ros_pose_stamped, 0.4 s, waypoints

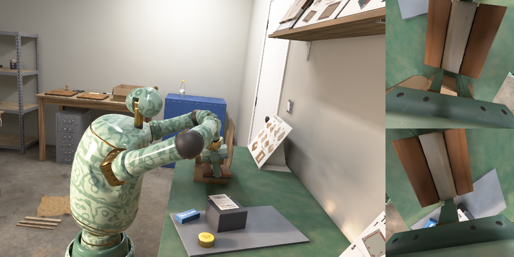R 503 -65 142, 24 3 -97, 97 1 24, 0. L 498 74 134, 24 -4 -97, -97 -1 -24, 28. Base. Camera 390 -1270 632, -1 97 -24, 99 3 10
right_pose: {position: {x: 0.5026, y: -0.0652, z: 0.1416}, orientation: {x: 0.696, y: 0.708, z: 0.095, w: 0.077}}
right_gripper: {position: 0.0000}
left_pose: {position: {x: 0.4975, y: 0.0745, z: 0.1344}, orientation: {x: -0.703, y: 0.701, z: -0.102, w: 0.072}}
left_gripper: {position: 0.0283}
base: {forward: 0.0000, left: 0.0000, turn_left: 0.000}

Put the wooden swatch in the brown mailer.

right_pose: {position: {x: 0.5025, y: -0.0620, z: 0.1430}, orientation: {x: 0.695, y: 0.708, z: 0.101, w: 0.072}}
left_pose: {position: {x: 0.4959, y: 0.0713, z: 0.1352}, orientation: {x: -0.699, y: 0.704, z: -0.105, w: 0.067}}
left_gripper: {position: 0.0281}
base: {forward: 0.0000, left: 0.0029, turn_left: 0.000}
